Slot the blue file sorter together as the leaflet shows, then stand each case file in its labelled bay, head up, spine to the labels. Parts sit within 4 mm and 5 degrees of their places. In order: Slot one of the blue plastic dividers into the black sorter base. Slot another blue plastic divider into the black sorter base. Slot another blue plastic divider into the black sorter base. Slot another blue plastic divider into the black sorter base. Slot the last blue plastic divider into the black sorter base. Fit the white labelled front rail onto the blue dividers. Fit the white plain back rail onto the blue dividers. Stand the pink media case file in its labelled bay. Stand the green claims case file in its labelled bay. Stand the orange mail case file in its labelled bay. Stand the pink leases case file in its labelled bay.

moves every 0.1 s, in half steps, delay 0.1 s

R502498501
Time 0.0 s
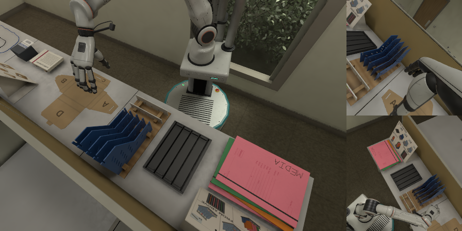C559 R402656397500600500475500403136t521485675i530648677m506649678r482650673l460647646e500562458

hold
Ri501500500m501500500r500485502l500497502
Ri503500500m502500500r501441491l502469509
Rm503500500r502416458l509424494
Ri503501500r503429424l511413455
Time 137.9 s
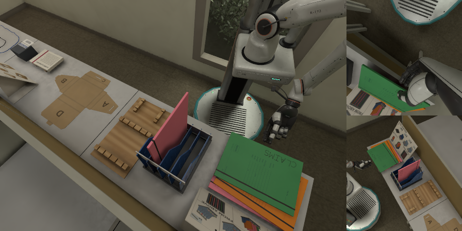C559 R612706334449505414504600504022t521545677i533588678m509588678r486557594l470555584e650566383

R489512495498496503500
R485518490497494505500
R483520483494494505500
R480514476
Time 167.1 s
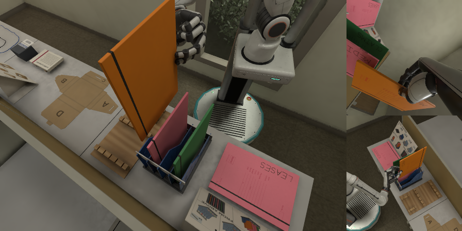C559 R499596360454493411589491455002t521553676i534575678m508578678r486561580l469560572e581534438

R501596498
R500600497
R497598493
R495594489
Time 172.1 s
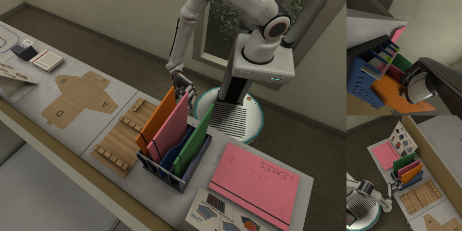C559 R496669356456494410590496456003t521552676i534576678m508578678r486561580l469560572e531573432

Rt500499500i500502500m500502500
Rt501499500i500502500m500502500
Rt501496500i500506500m500506500r500499502l500499502
Ri500506500m500505500r500496505
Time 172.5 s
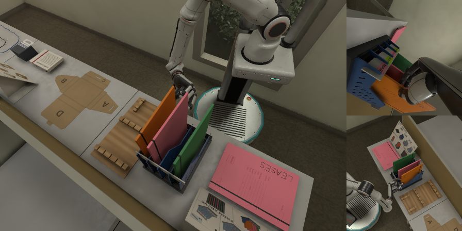C559 R496670356456494410590496456008t521550676i534579678m508580678r486561580l469560572e531573432

Rt500498500r500497509l501497507
Rt500501500m501501499r500499506l501498504
Rr500500504l501498507
R503500502m501500500r500500503l501499506
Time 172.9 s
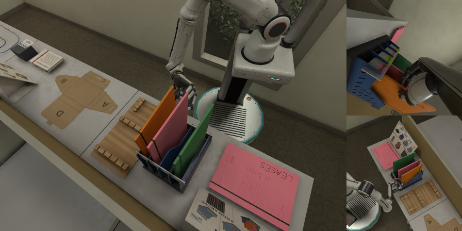C559 R496670356456494410590496456015t521548676i534585678m509585678r486558588l469557578e531573432

R505500503l501499506
R505498506r500500503l501500503
R505498506r500500503
Rr500500503
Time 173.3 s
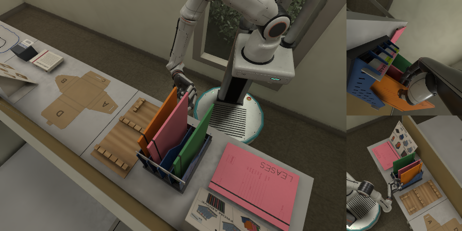C559 R497670357456494411590496456015t521549676i534585678m509585678r486557591l470556584e531573433

hold
hold
hold
hold
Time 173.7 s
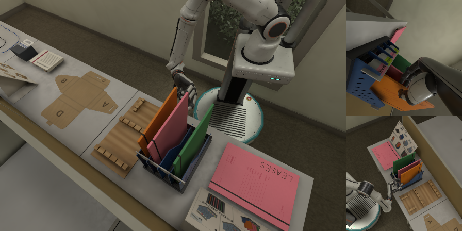C559 R497670357456494410590496456015t521549676i534585678m509585678r486557594l470556584e531573433

hold
hold
hold
hold
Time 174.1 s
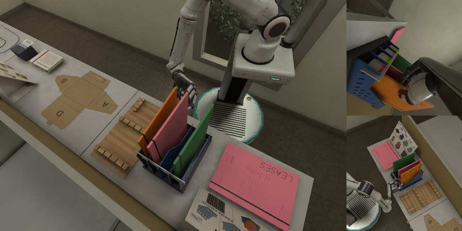C559 R497670357456494410590496456015t521549676i534585678m509585678r486557594l470556584e531573433

hold
hold
hold
hold
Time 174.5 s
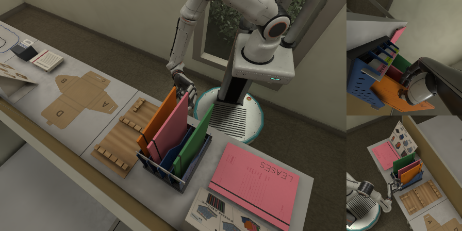C559 R497670357456494410590496456015t521549676i534585678m509585678r486557594l470556584e531573433

hold
hold
hold
hold
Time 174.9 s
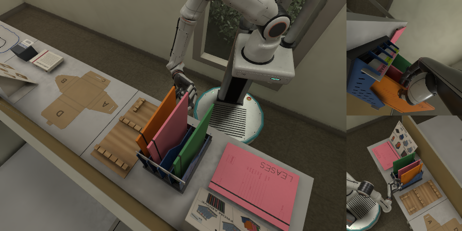C559 R497670357456494410590496456015t521549676i534585678m509585678r486557594l470556584e531573433

hold
hold
hold
hold
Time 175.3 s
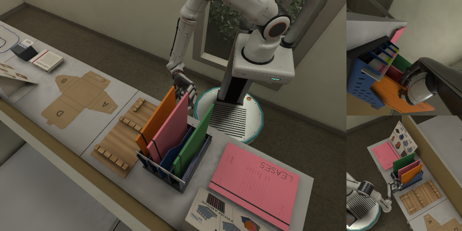C559 R497670357456494410590496456015t521549676i534585678m509585678r486557594l470556584e531573433

hold
hold
hold
hold
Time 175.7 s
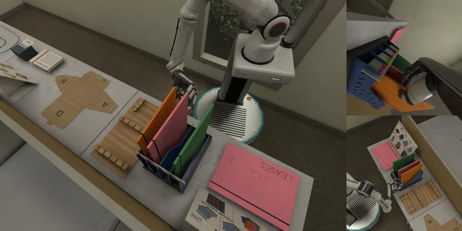C559 R497670357456494410590496456015t521549676i534585678m509585678r486557594l470556584e531573433

hold
hold
hold
hold
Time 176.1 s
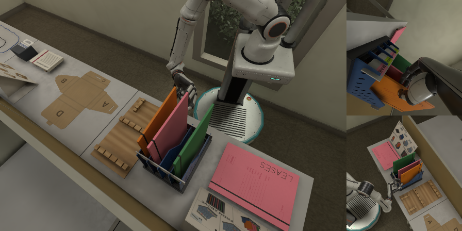C559 R497670357456494410590496456015t521549676i534585678m509585678r486557594l470556584e531573433

hold
hold
hold
hold
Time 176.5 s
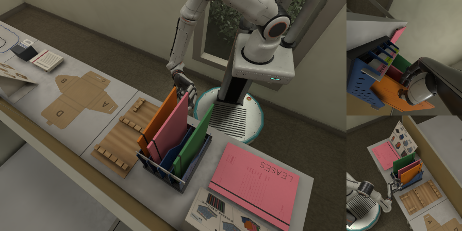C559 R497670357456494410590496456015t521549676i534585678m509585678r486557594l470556584e531573433

hold
hold
hold
hold
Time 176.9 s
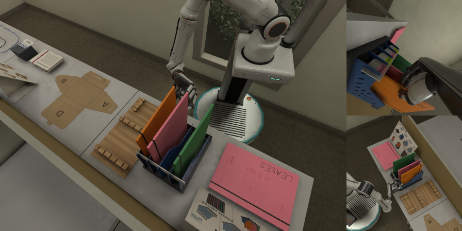C559 R497670357456494410590496456015t521549676i534585678m509585678r486557594l470556584e531573433

hold
hold
hold
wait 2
Rt500499500
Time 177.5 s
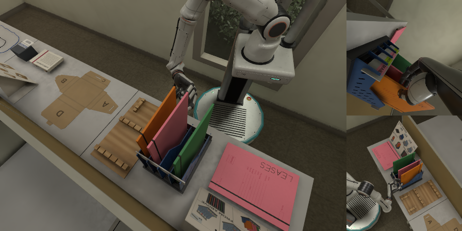C559 R497670357456494410590496456015t521549676i534585678m509585678r486557594l470556584e531573433

Rt500497500i500502500m500502500
hold
Ri500502500
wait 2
R507498510
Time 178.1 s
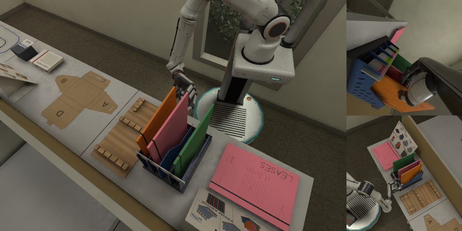C559 R497670357456494410590496456020t521546676i534587678m509587678r486557594l470556584e531573433

R515498520
R522498535
R531498539t500502500i500497500m500496500
R557498516t500505500i500495500m500494500
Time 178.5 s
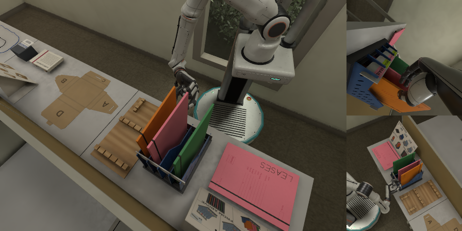C559 R500670362456494411590496456020t521546676i534587678m509587678r486557594l470556584e532572436

R582498482i500495500
R594498457t500504500i500494500m500494500
R593498448t500504501i500494500m500494500
R594500444t500504501i500494500m500494500
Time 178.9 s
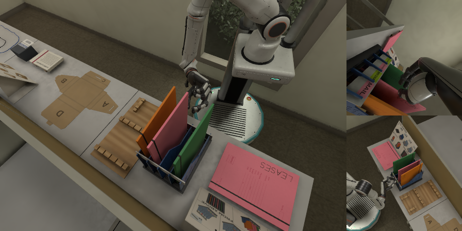C559 R517669358455494411589496455008t521551676i534580678m509579678r486557594l470556584e534568434

R593502441t500505500i500494500m500495500
R592504440t500507499
R590504436t500506498i499497499m500497499
R587506432t501515495i498493497m499493496r500500497l500500498
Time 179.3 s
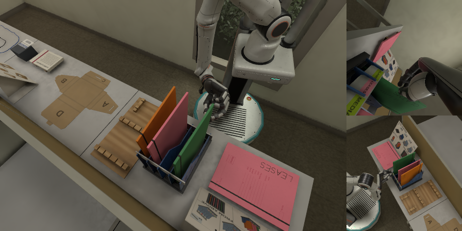C559 R536670345455494411589496455000t521557677i534574678m509574679r486557594l470556584e538567421

R584508430501498498500t503526490i497488495m498488493r500500496l501500496
R581510427506500495500t502519493i498491496m499491495r500500496l501501496
R579508423509500491500t501510497i499495498m500495498r500500496l501501496
R575510418511500488500t501501500i499499500m501499500r500500496l501501496
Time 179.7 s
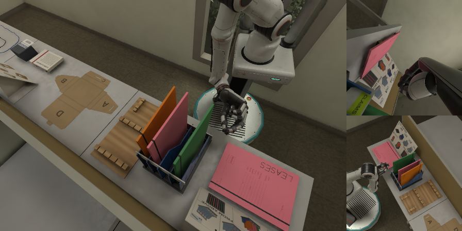C559 R554672330454499411589495454000t521561675i534572677m509572677r486557589l470556581e546567401

R569512417512500486500t500499500i500500501m499500500r500501496
R562516412515502486500i500499500r500501496l500501497
R555518409516502484500t500501499i500499499r499502498
R545520405516502484500l499500500
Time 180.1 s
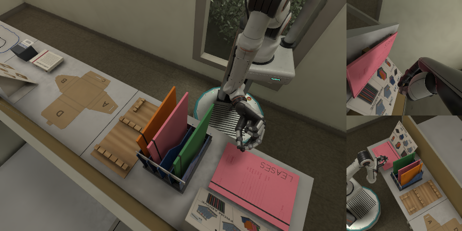C559 R568677311453512413587491451000t521559676i534573678m508573678r486558584l470558576e566563384

R534524404517502483500r499501501l500499501
R525530400518502481500i499499500m501499500
R513532399519502479500t500502500i499498500m501498499r500500501l501500501
R501534402519502479500
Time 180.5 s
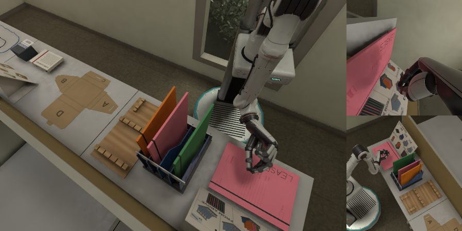C559 R575684290453529417584487448000t521559676i534573678m508573678r486559585l469557577e581562377

R491538403521502478500
R479540405521504478500
R469542412519504479500
R466538424518502481500
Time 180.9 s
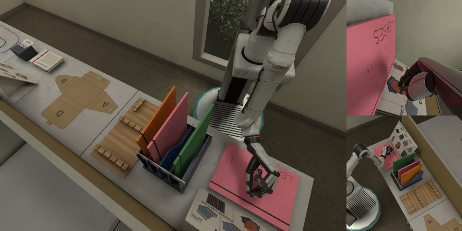C559 R572694269456547424580483443000t521559676i533573678m509573678r486559585l469557578e584567372

R466532441514502483500
R473522459511502488500
R483512476506502492500
R493502490503500495500
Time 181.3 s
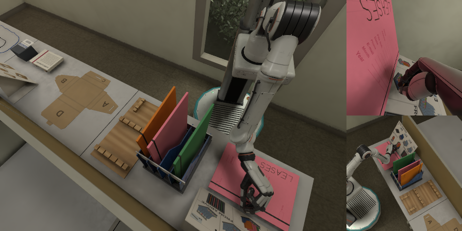C559 R566702258460559430578482440000t521559676i533573678m509573678r486559585l469557578e581574368

R497500498501500498500
hold
hold
R495506504
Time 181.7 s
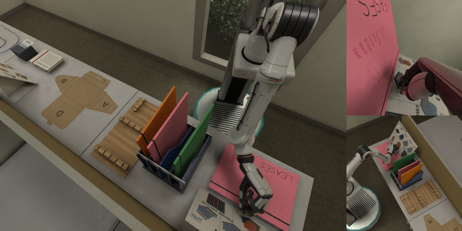C559 R566702257460560431577481439000t521559676i533573678m509573678r486559585l469557578e580576367

R490518503498500499500
R489528502
R492530504
R504518518
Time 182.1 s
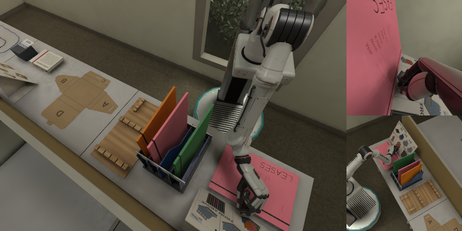C559 R564707257461560431577480439000t521559676i533573678m509573678r486559585l469557578e578579366

R517504534
R523498543
R525500545
R525500545
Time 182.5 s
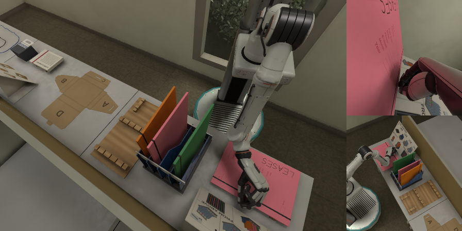C559 R567708264461560430577480439000t521559676i533573678m509573678r486559585l469557578e579578366

R524500542
R521500537
R515498528
R506488512
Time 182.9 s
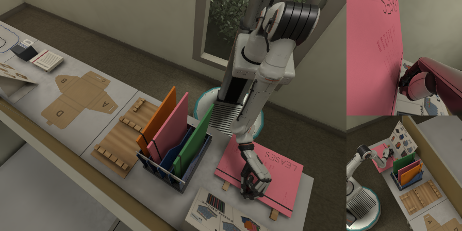C559 R572709272460560430577480439000t521559676i533573678m509573678r486559585l469557578e580575367

R502478501503498500500i500499499m500499499
R507464505508496499500t500499500i500503500m500503500r500499502l501499502
R516456516516494502500t500492500i502513502m500510500r500500503l501498504
R530456531524490505500t500487500i501513501m500514500r500501505l501499506
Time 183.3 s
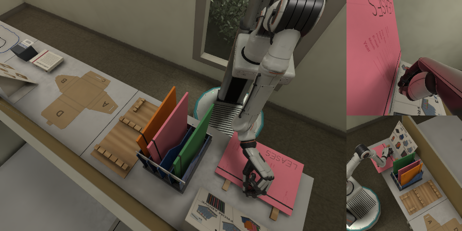C559 R573703274462563432578483440000t521559676i534574678m509574677r486558587l470557579e581570370

R541462546530486506500t500488501i500512500m500512501r500501504l500499505
R545468554532486510500i499505499r500500503
R547472558531486515500t500497500m500502500r500499502
R548476561531486519500
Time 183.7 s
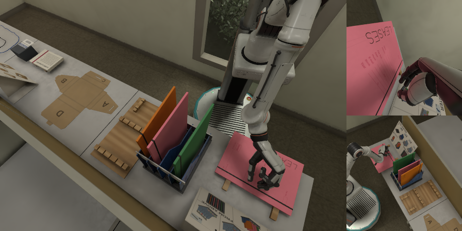C559 R583696286463574444585503448021t521545677i534588678m509588678r486559592l469555584e590553383

R548480561529486521500r500499501
R546482560528486522500r500499501
R544486558524486525500r500499501
R543490557521484525500
